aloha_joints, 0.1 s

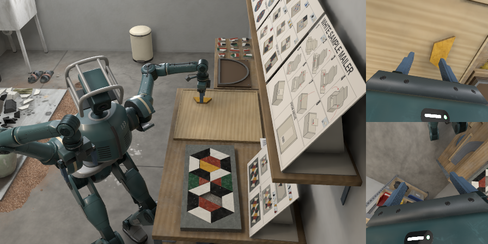R joints -6 137 44 96 -36 108 -142, 320 -266 1161, 0 0 -100, 0 100 0, 110. L joints 79 137 -74 96 99 -98 -3, 54 657 909, -1 0 -100, -60 80 1, 63. Torso joints 253. Base. Camera 1299 -648 2130, -58 53 -61, 69 72 -3
[1.381, 2.398, -1.289, 1.679, 1.721, -1.711, -0.049, 0.58, -0.112, 2.397, 0.768, 1.682, -0.629, 1.879, -2.483, 1.00, 0.253, 0.000, 0.000, 0.000]

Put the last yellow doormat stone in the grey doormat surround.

[1.412, 2.393, -1.332, 1.585, 1.682, -1.704, -0.129, 0.58, -0.112, 2.397, 0.767, 1.683, -0.630, 1.878, -2.483, 1.00, 0.253, 0.000, 0.000, 0.000]
